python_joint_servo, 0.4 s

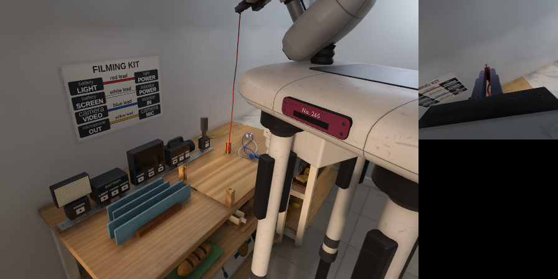R joints 62 120 -26 80 86 -93 24, 694 -81 669, 91 16 -39, 17 -99 0, 10. Torso joints 545. Base. Camera -280 520 606, 82 -40 -42, -43 -90 1
arm.servo_j([1.077, 2.100, -0.447, 1.391, 1.506, -1.614, 0.425])
arm.gripper.move(0.010)
torso.move(0.545)
base.move(0.000, 0.000, 0.000)

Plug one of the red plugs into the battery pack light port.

arm.gripper.move(0.000)
